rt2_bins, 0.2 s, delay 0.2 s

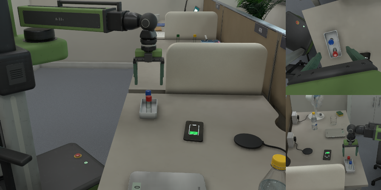R 300 -511 143, 0 0 -100, 71 -71 0, 98. Camera -510 -1401 569, 61 70 -38, 75 -66 -1

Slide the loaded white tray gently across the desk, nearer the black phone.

1 128 128 128 128 128 128 27
